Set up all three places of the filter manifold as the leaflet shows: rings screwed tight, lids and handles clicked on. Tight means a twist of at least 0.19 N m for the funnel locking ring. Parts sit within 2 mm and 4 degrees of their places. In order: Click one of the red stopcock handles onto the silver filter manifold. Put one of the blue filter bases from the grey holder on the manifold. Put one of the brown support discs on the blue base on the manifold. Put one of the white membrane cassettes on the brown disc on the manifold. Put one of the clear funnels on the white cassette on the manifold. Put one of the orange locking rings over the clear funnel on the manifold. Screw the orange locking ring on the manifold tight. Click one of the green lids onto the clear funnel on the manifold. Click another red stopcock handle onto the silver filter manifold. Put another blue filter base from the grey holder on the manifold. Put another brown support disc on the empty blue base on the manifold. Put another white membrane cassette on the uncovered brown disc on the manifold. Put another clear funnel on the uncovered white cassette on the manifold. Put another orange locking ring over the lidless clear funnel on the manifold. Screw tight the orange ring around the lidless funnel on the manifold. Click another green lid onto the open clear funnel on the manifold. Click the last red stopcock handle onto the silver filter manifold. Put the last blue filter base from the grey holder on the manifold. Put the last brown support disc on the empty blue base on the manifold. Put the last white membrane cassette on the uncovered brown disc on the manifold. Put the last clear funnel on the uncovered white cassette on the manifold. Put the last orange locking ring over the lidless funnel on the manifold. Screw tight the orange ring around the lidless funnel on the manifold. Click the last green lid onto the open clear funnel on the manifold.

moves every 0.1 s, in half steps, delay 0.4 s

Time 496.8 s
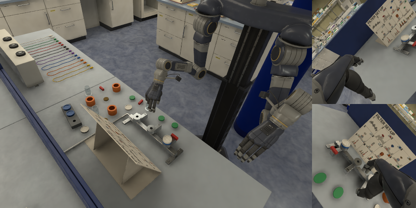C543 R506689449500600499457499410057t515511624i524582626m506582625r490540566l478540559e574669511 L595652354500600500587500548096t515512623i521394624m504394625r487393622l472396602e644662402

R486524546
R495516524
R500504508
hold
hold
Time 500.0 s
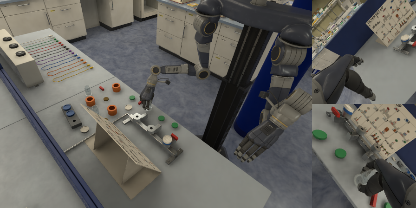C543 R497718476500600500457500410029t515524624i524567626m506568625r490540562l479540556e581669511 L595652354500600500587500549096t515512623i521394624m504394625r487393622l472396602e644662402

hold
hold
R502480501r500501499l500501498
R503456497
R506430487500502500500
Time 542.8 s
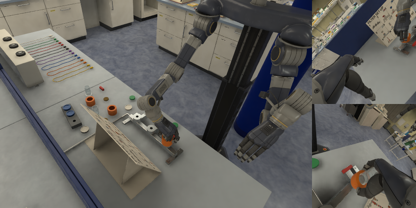C543 R523698398500600500591500460052t515513624i524580625m506580625r491540562l479539555e532649473 L595652354500600500587500548096t515512623i521394624m504394625r487393622l472396602e644662402

R499500502499600502500
R500500500500600500500t503515498i499493500r500501499l500501499
R499500502500598500500
R499500502499594502500
R499500502499594502500i499492499r500501499l500501499
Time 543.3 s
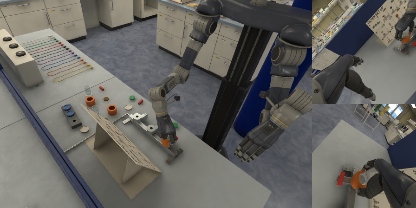C543 R523698398500600500527500404052t514513624i524580625m507580625r490540558l479540552e547664489 L595652354500600500587500549096t515512623i521394624m504394625r487393622l472396602e644662402

R499500502499596502500
R499500502502598501500
R499500502502598501500t501515498r500502499
R499500502500600500500
R499498504500600500500
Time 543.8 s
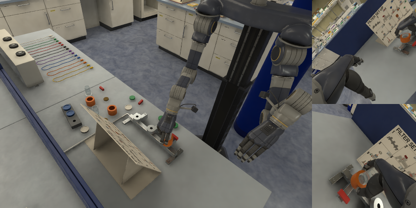C543 R523698398500600500448500414052t516513624i524580625m507580625r490541557l478542551e557667494 L595652354500600500587500549096t515512623i521394624m504394625r487393622l472396602e644662402

R499498504500600500500
R497500503500600500500
R497498503502600501500
R499498504502596501500
R501498504500566500500
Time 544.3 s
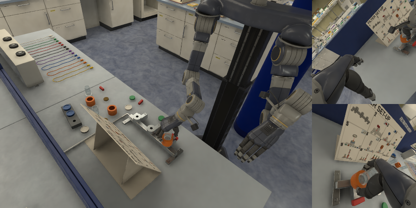C543 R523699398500600500400500491052t516513624i524580625m507579625r490543556l478542551e558663481 L595653354500600500587500549096t515512623i521394624m504394625r487393622l472396602e644662402

hold
hold
R498498506500500500500
R499498504
Rt500517498i500494499m500495499
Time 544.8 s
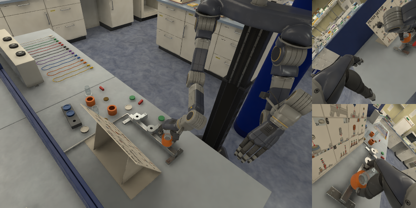C543 R523699398500600500423500563052t515512624i524579625m507579625r490543556l478542551e559650458 L595653354500600500587500548096t515512623i521394624m504394625r487393622l472396602e644662402

Rt500514499i500495500m500496499
Rt500506500i500498500m500498500
Rt500499500i499500500m500501500
Rt500498500i500502500m500502500
Rt500497500i500503500m500503500
Rt500497500i500504500m500504500
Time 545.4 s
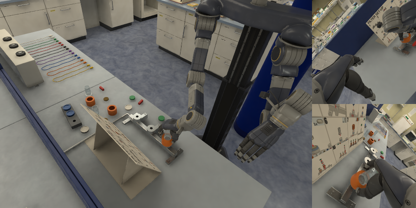C543 R523699398500600501423500563054t516511624i524580625m507580625r490543556l478542551e559649458 L595652354500600500587500549096t515512623i521394624m504394625r487393622l472396602e644662402

Rt500497500i500504500
Rt500499500m500503500r500499502l500499501
R501498504500498500500r500498504l500498504
R499500502498466499500t499501500r500499503l501497504
R499500502498426499500r500499506l501499505
R501498504500406500500
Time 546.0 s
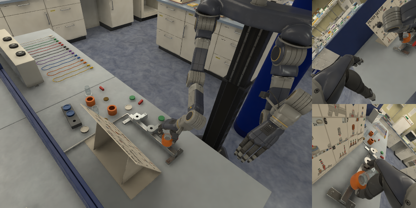C543 R523699398500600501423500563063t516507624i524585625m507584625r490543556l478542551e559649458 L595652354500600500587500548096t515512623i521394624m504394625r487393622l472396602e644662402

R501498504500400500500l500500503
R501500502500400500500r500500502
R501500502500402500500r500500502l500500502
R499500502498402499500
R501500502498400499500
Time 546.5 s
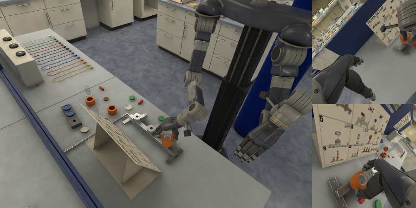C543 R523698398500600500401500512062t515508624i524585625m507585625r490541563l479539557e558658470 L595652354500600500587500548096t515512623i521394624m504394625r487393622l472396602e644662402

R501498502500402500500
R499498502500404500500
R499500502498406499500
R499500502499406498500
R500498500499404498500
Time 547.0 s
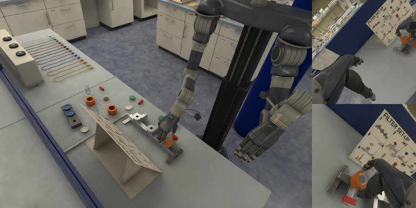C543 R523699398500600501432501426062t515508624i524585625m507585625r490541565l478539559e558667491 L595652354500600500587500549096t515512623i521394624m504394625r487393622l472396602e644662402

R500498500501402498500
R501500502501400498500
R501498504501400498500
R501498504501400498500
R501498502501400498500
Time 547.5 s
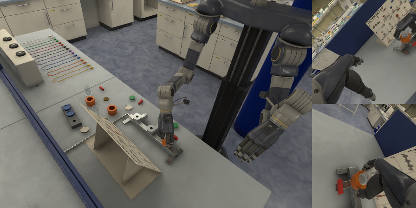C543 R523699398499600500525501403062t515508624i524585625m507585625r490541566l478539559e548664489 L595652354500600500587500549096t515512623i521394624m504394625r487393622l472396602e644662402

R501496502499428498500
R501494502499468498500
hold
R501498504
hold
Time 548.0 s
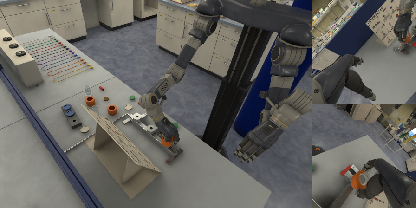C543 R523699398500600500589500454062t515508624i524585625m507585625r490541566l478539559e534652476 L595652354500600500587500549096t515512623i521394624m504394625r487393622l472396602e644662402

hold
hold
Rt500505500i500495500m500495500
Rt500512500i500488500m500488500
Rt500512500
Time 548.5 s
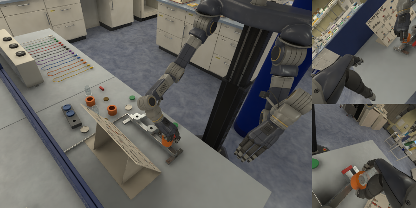C543 R523698398500600500592499460062t515508624i524585625m507585625r490541566l478539559e532649473 L595652354500600500587500549096t515512623i521394624m504394625r487393622l472396602e644662402

Rt500503500i500501500m500501500
Rt501509499i499500500m500499499r500500498l501500498
Rt501515498i499496499m499496498r500500497
Rt501514498l501500497
Rt501515498i499491499m500491498r500500497
R501498502500510500500r500500497l501500498
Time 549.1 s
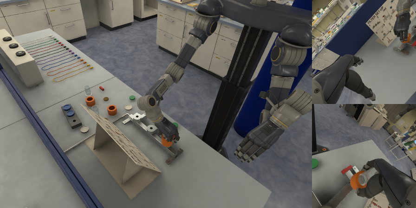C543 R523698398500600500592499460053t515511625i524579626m507580626r490541566l478539559e532649473 L595652354500600500587500549096t515512623i521394624m504394625r487393622l472396602e644662402

R501498502499546502500t501515498l500500498
R501500502499582502500i500493499r500500497l500500498
R501500502500598500500
R501500502500600500500t501516498r500501497l500501498
R499500502500598500500
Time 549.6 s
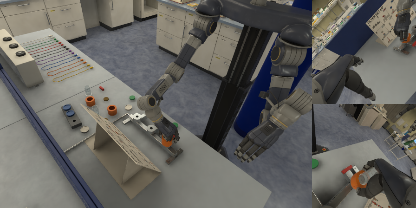C543 R523698398500600500591500457051t515513624i524579625m506580625r490541561l479539556e532650474 L595652354500600500587500548096t515512623i521394624m504394625r487393622l472396602e644662402

R499500502500598500500
R499500502502598501500r499501499l500501499
R499500502502596501500
R499500502499594502500
R499500504499596502500
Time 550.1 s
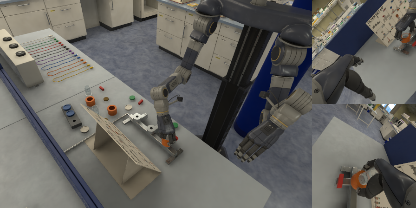C543 R523699398500600500526500403051t514513624i524579625m507580625r491541557l479540553e548664489 L595652354500600500587500549096t515512623i521394624m504394625r487393622l472396602e644662402

R499500504500598500500
R499500504502598501500
R499498504502600501500
R499498504500602500500e490470424
R499498504499600502500
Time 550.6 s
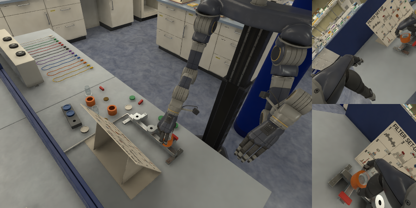C543 R523699398500600500439500421051t515513624i524579625m507580625r490542557l478541552e558667493 L595652354500600500587500549096t515512623i521394624m504394625r487393622l472396602e644662402

R498498506500600500500
R498498506500600500500
R499498504500594500500
R501498504500560500500
R501498504500522500500
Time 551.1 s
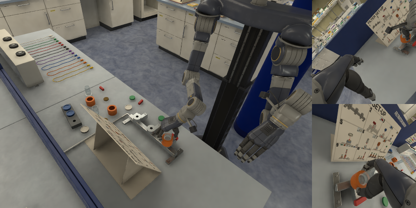C543 R523699398500600500400500503051t515513624i524579625m507579625r490542557l478541552e557661476 L595653354500600500587500549096t515512623i521394624m504394625r487393622l472396602e644662402

hold
hold
Rt502513499i499494500m499494499r500501499
Rt500505500i499498500m500498500
Rt499499500i500501500m500501500r500499500
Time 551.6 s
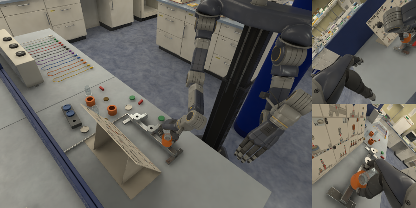C543 R523699398500600500423500563051t515513624i524579625m507579625r490542557l478541552e559650458 L595653354500600500587500548096t515512623i521394624m504394625r487393622l472396602e644662402

Rt499498500i500502500m500502500r500499500
Rt499497500i500503500m500503500
Rt499496500i500504500m500504500
Rt500497500i500504500m500504500r500499504l500499503
Rt500499500
R499498504500496500500r500499507
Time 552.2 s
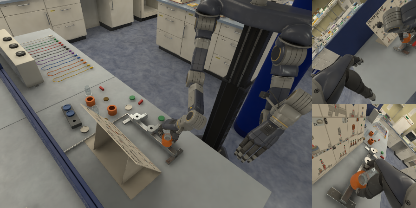C543 R523699398500600500423500563055t515511625i524580625m507581625r490542556l478541552e558649458 L595653354500600500587500549096t515512623i521394624m504394625r487393622l472396602e644662402

R497498503500462500500l501498503
R498500501500424500500r500500504l501498503
R501500504500406500500r500500502l501499503
R501498504498400499500r500500502
R501498502500400500500l500500501
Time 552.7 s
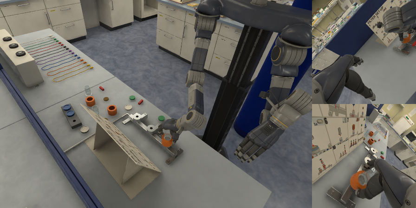C543 R523699398500600500422500562063t515507625i524585625m507585625r490540561l478540554e558650459 L595653354500600500587500548096t515512623i521394624m504394625r487393622l472396602e644662402

R502500501500402500500l500500501
R502500501500402500500
R501500502500400500500l500501501
R499498502498402499500
R499498502498404499500
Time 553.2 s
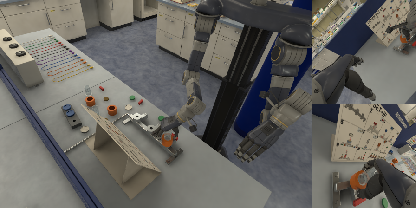C543 R523699398500600500402500482063t515508625i524585625m507585625r490540566l479538558e557663481 L595652354500600500587500548096t515512623i521394624m504394625r487393622l472396602e644662402

R499498502499406498500
R499500502501406498500
R499500502500404500500
R501500502499402498500
R501498502499400498500
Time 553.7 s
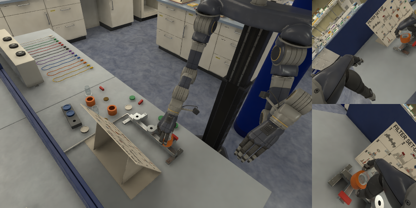C543 R523699398499600501456500410063t515508625i524585625m507585625r490540566l478539559e557667494 L595652354500600500587500549096t515512623i521394624m504394625r487393622l472396602e644662402

R501498502501400498500
R499498504501400498500
R501496504501402498500
R501496502501430498500
R501496502
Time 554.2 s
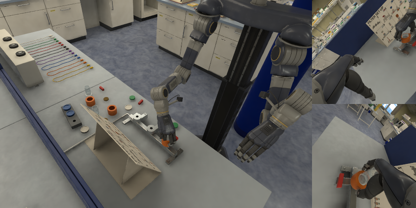C543 R523699398499600500545500411063t515508625i524585625m507585625r490540566l478539559e544662487 L595652354500600500587500549096t515512623i521394624m504394625r487393622l472396602e644662402

R501496504500494500500
hold
Rt500501500i499498500m500498500
R501500502t500510500i499490500m500490500
Rt500511500i500488500m500488500
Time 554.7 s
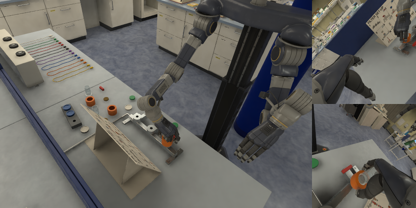C543 R523699398500600500592500460063t515508625i524585625m507585625r490540566l478539559e532649473 L595653354500600500587500548096t515512623i521394624m504394625r487393622l472396602e644662402

Rt500510500i500495500m500499500
Rt500504500i500499500m500499499r500500499
Rt501511498i499497499m499496498r500500497l500500498
Rt501517498i499492499m499491498l501500497
Rt501516498r500500497
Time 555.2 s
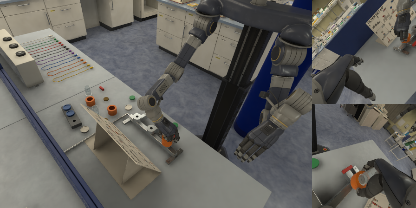C543 R524698398500600500592500461052t515512625i524579626m507580626r490540566l478539559e532649473 L595653354500600500587500549096t515512623i521394624m504394625r487393622l472396602e644662402

R501498502500502500500t501518498i499490499m500489498r500500497l501501498
R502500501500530500500r500500497l501500498
R502500501500570500500m500490498r500500497l500500498
R499500502499594502500
R499500502499600502500t501519497r500501497l500500498
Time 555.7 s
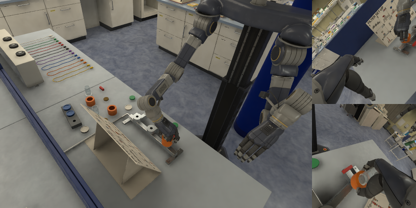C543 R523698398500600500592500460051t515513624i524579625m506580625r490540563l479539557e531649473 L595652354500600500587500548096t515512623i521394624m504394625r487393622l472396602e644662402

R499500502500600500500
R499500502500600500500r500501498l500501498
R499500504500600500500
R499500504499596502500
R499500504499594502500r499501499l500501499
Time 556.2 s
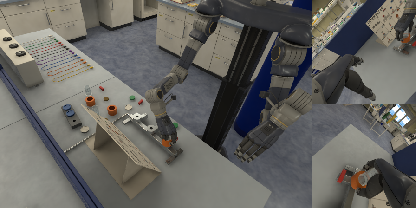C543 R523699398500600500542501409051t515513625i524578625m506579625r490540559l479540553e546663489 L595652354500600500587500549096t515512623i521394624m504394625r487393622l472396602e644662402

R499500504500596500500
R499500504500598500500
R499500504502598501500r500501499
R499500504502600501500
R498500506500600500500
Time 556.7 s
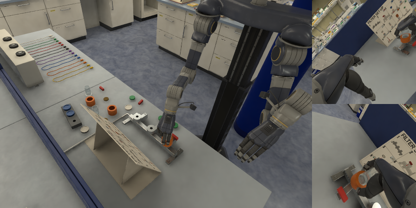C543 R523699398500600500461500408051t515513624i524579625m506579625r490541557l478541552e556667494 L595653354500600500587500549096t515512623i521394624m504394625r487393622l472396602e644662402

R498500506500600500500
R498500506502600501500
R498500508502602501500t506518498i497491499r500501500
R498498506500602500500t510518498
R499498502500578500500t515518499i497490499m500493499
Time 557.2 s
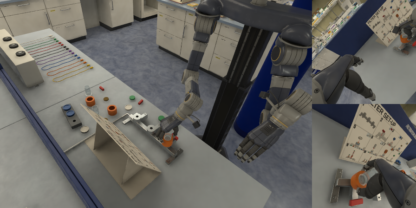C543 R523699398500600500401500485051t512513624i525578625m507580625r490542556l478542551e558662478 L595653354500600500587500549096t515512623i521394624m504394625r487393622l472396602e644662402

R499496498498538499500t519518498
R497496497498512499500
hold
hold
R499500502500500500500t519517498i497489498
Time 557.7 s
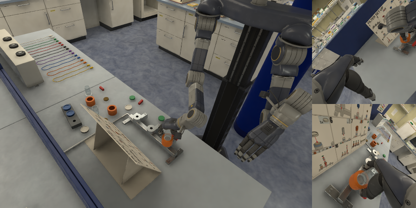C543 R523699399500600501419499559047t504515623i524578626m506576625r490543556l478542551e559651460 L596652354500600500587500548096t515512623i521394624m504394625r487393622l472396602e644662402

hold
hold
hold
Rt514515498i498490498m499497499
R494498494496502501500t507507500i499495500m500499500
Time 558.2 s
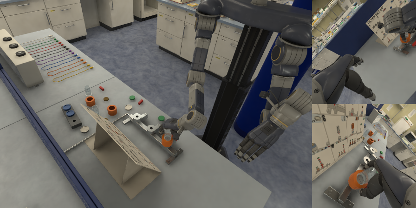C543 R524699400500600502422499563046t507516623i524578626m507575625r490543556l478542551e559650459 L596652354500600500587500548096t515512623i521394624m504394625r487393622l472396602e644662402

R490496491t500499500i500501500m500501500
R491496489496502501500t501498500i500502500m500502500
R492496491t502497500i500503500m500503500
Rt502497500i500504500m501503500
Rt504495501i500506500m501508500r500499502l500499502
Rt507495501i501503500m500508500r500498506l500499503
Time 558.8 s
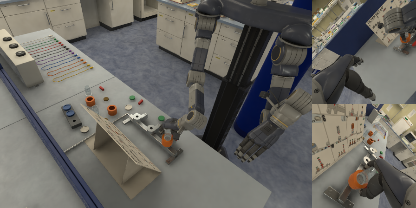C543 R524699400500600502422499563049t506514623i523580626m506576625r490543556l478542551e559650459 L596652354500600500587500549096t515512623i521394624m504394625r487393622l472396602e644662402

Rt506497501r500499504l501497504
Rt504500500m500501500r500497504l501499505
Rm500499500r500498504
Rl500501503
Rl500500502
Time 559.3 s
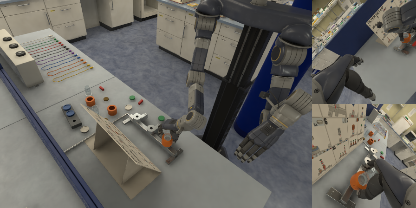C543 R523699398500600501423499563064t512507624i523586626m507586625r490541560l478540554e559649458 L595652354500600500587500548096t515512623i521394624m504394625r487393622l472396602e644662402

Rr500501502
R501496504
R501482504
R499466502
R499438502
R499410502e502488486
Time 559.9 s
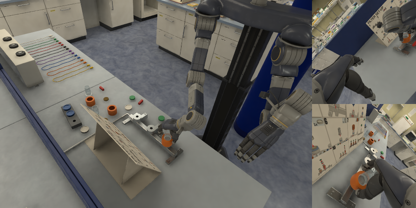C543 R523699398500600500423500563063t515508624i524585626m507586625r490540565l478539559e559649458 L595653354500600500587500549096t515512623i521394624m504394625r487393622l472396602e644662402

R494408513500496500500e531492487
R487422528500492500500e554500494
R479442548500490500500e552512507
R465466573500488500500e538526526
R452486590502486501500e530534540
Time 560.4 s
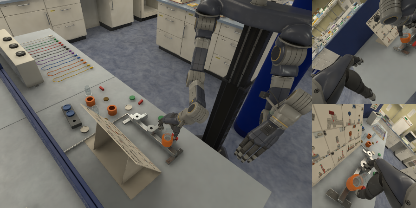C543 R523685398500600500422500563063t515508624i524585626m506586625r490540566l478539559e559648457 L595653354500600500587500548096t515512623i521394624m504394625r487393622l472396602e644662402

R447496597502486501500e527532542
R447500597502486501500e525528541
R450500596501488502500e512528543
R451502594499488502500
R451504594500486500500
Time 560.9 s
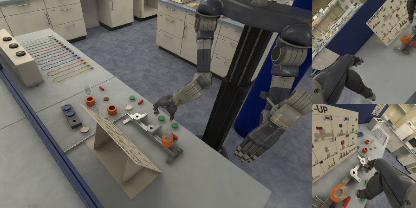C543 R514672415501600500416501554063t515508624i524585626m506586625r490540566l478539559e572655464 L595652354500600500587500549096t515512623i521394624m504394625r487393622l472396602e644662402

R450506596502486501500
R450508596500488500500
R451510594500488500500
R451510594499486502500
R451512592499486502500
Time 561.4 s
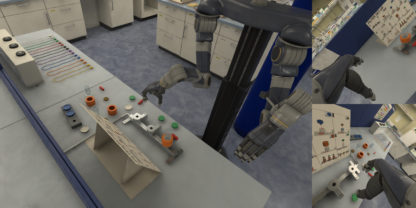C543 R500672441500600500409500542063t515508624i524585626m506586625r490540566l478539559e571663478 L595652354500600500587500548096t515512623i521394624m504394625r487393622l472396602e644662402

R451516592500488500500
R451522592500488500500
R451526592499488502500
R454532589499486502500
R457542585500486500500
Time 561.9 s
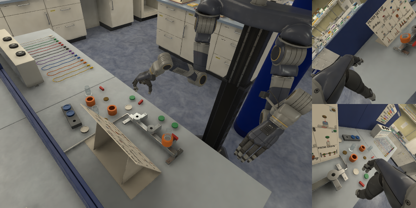C543 R487675464500600500405500531063t515508624i524585626m506586625r490540566l478539559e569667489 L595652354500600500587500548096t515512623i521394624m504394625r487393622l472396602e644662402

R459552580500488500500
R464566569499488502500
R474572553501488502500
R486566531501490502500
R494548513499494502500
